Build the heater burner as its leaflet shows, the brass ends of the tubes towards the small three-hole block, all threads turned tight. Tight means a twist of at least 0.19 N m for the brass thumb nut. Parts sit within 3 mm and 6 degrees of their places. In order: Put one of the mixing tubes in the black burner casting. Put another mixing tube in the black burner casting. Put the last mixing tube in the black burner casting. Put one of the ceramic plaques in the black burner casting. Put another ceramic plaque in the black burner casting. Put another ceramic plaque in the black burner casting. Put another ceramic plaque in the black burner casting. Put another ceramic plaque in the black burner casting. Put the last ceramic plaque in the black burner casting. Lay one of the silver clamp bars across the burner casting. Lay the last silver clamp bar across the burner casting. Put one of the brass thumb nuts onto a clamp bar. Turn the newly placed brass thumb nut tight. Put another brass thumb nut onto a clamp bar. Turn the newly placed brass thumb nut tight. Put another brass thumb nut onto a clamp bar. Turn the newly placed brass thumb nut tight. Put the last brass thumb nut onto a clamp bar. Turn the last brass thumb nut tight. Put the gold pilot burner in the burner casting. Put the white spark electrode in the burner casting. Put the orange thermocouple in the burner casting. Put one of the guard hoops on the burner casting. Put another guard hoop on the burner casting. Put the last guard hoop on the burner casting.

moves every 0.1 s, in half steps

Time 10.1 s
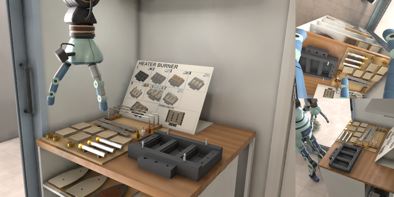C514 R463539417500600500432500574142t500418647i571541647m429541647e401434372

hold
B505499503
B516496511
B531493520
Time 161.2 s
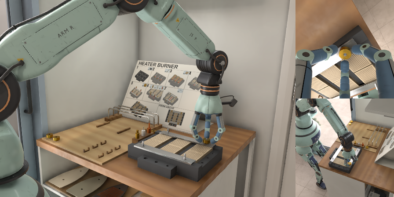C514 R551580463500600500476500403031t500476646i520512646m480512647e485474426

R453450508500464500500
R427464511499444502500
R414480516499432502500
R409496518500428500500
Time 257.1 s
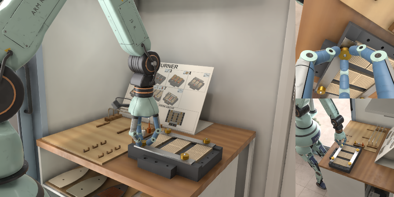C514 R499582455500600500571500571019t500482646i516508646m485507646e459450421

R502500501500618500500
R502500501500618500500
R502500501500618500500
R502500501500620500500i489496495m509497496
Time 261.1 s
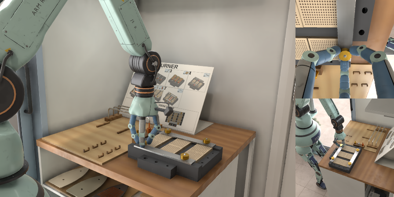C514 R499582455499600500410499456022t500482647i516510647m482510647e459450421

Rt500507496i491494495m510495495
Rt500506497i492494496m508496496
R500500500500510500500i493494496
R500500500499550502500t500505498m508498496
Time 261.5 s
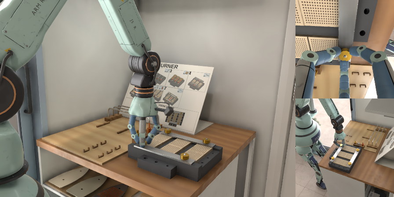C514 R499582455500600500410500457019t500483646i515509646m483509646e459450421

R500498500499594502500m508498497
R500498500500616500500t500506498i492495496m507497497
R498500499500618500500t500507497i490495495m508495496
R498500499500620500500t500508497i488495495m508494496
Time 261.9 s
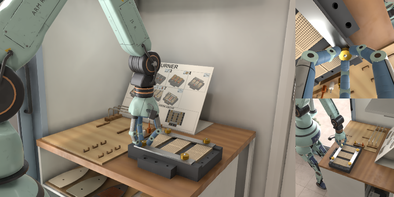C514 R499582455500600500406500533019t500483646i516508646m485509646e459450421

R500498500500620500500i488495494
R500498500500618500500m509495495
R500498500500620500500i488494494
R499498502502622501500t500508496
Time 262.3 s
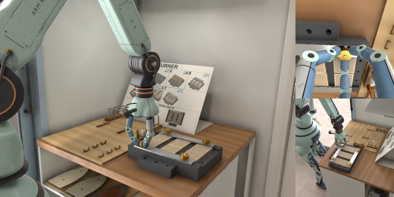C514 R499582455500600500467500594019t500483646i516509646m485509646e459450421

R499498502502620501500
R500498500499618502500
R502498501499620502500
R502498501500618500500
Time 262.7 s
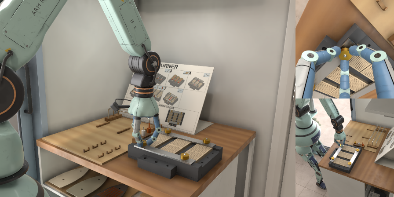C514 R499582455500600500553501585019t500483646i516508646m485509646e459450421

R502498501501620498500
R502498501501620498500
R502498501500622500500
R502498501500620500500
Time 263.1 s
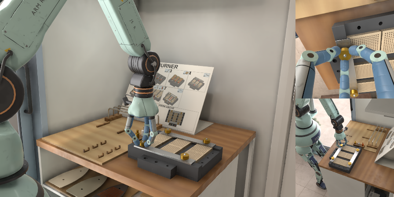C514 R499582455500600500599500511019t500483646i516508646m485508646e459450421

R502498501500618500500i488495494m508496496
R502498501500620500500
R502498501500620500500
R503498500501620498500
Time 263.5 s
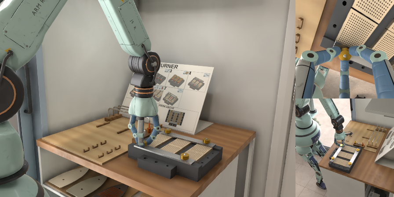C514 R499582455500600500570500429019t500483646i515509646m484509646e459450421

R501498498501618498500
R501498498500618500500
R501498498499620502500t500507497i492496496m507497497
R500498500500618500500t500502499i497499499m502499499
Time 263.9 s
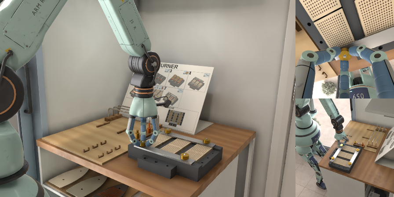C514 R499582455500600500489500401019t500483646i515509646m484508646e459450421

R500498500500604500500t500499500i501500500m499500500
R501498498500520500500t500496500i503501500m497501500
R501498498498430499500t500496500i503502500m497501500
R500500500498388499500
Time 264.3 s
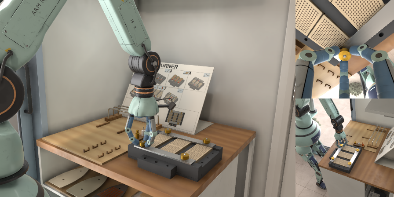C514 R499582455500600500471500404025t500480646i517510646m481509646e459450421

R497500500500380500500i501501500m499501500
R498500499500380500500t500499500i501501500m500501500
R500500500500382500500t500499500
R500500500500380500500m500501500
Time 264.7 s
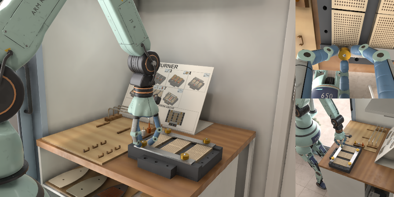C514 R499582455501600500558500419028t500478646i519511647m480511646e459450421

R500500500500382500500i501500500
R500500500500382500500
R500500500500382500500
R500500500500380500500
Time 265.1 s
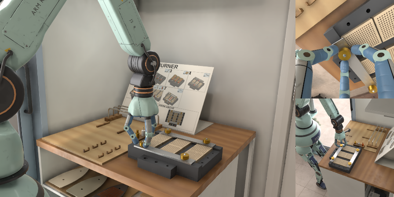C514 R499582455500600500600500495029t500478646i520511647m480511646e459450421

R500500500500382500500
R500500500500380500500
R500500500500382500500
R500500500500382500500
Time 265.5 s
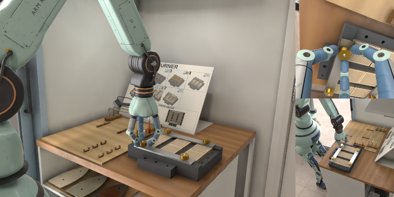C514 R499582455500600501567500574029t500478646i520511647m480511646e459450421

R500500500498380499500
R500500500498382499500
R500500500500380500500
R500500500500380500500
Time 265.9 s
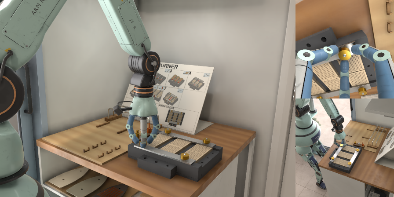C514 R499582455500600500485500599029t500478646i520511647m480511646e459450421

R500500500500380500500
R500500500500382500500
R500500500500380500500
R502500501500380500500
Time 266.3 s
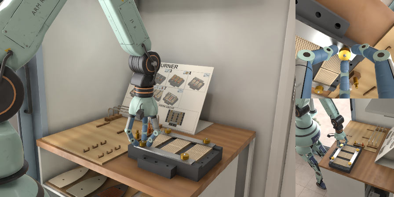C514 R499582455499600500413500549029t500477646i520511647m480511646e459450421

R502500501500380500500t500504500i496498500m504498500
R500500500501380498500
R500500500501388498500t500504500i496498500
R500500500500430500500t500504500i496498500m504498500
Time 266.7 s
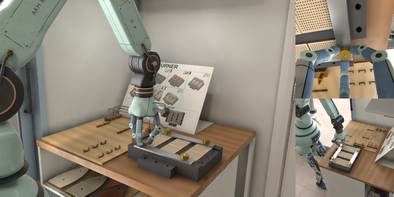C514 R499582455500600500406500465023t500481646i517510647m483509647e459450421

Rt500502499i496498498m503498498
Rt500505498i493495496m508496496
Rt500507496i489493494m511494494
R500500500500508500500t500509495i488492493m513494493
